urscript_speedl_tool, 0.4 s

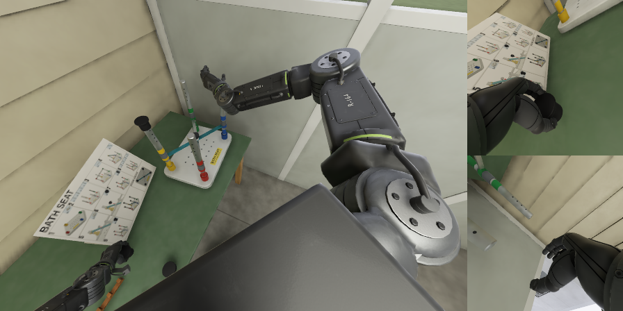R -74 341 635, 19 0 98, -98 0 19, 52, tips 12 7 104, 17 71 106, 3 72 106, -10 72 102, -23 73 92. L -449 768 34, 0 100 0, 43 0 -90, 30, tips 12 -18 104, 20 -60 105, 5 -61 105, -8 -34 48, -18 -34 44. Base. Camera 831, 0 82 57, 100 0 0

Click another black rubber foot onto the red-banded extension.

speedl(in_tool([0.000, 0.000, 0.000, 0.00, 0.00, 0.00]), a=5) # right
rq_move(91) # right
set_thumb([0.000, 0.000, 0.000]) # right
set_index([0.000, 0.000, 0.000]) # right
set_middle([0.000, 0.000, 0.000]) # right
set_ring([0.000, 0.000, 0.000]) # right
set_little([0.000, 0.000, 0.000]) # right
speedl(in_tool([-0.001, -0.001, -0.005, 0.00, 0.00, 0.00]), a=5) # left
rq_move(210) # left
set_thumb([0.001, -0.008, -0.002]) # left
set_index([0.000, 0.003, -0.001]) # left
set_middle([0.001, 0.003, -0.001]) # left
set_ring([0.000, 0.000, 0.000]) # left
set_little([0.000, 0.000, 0.000]) # left
set_base([0.000, 0.000, 0.000])
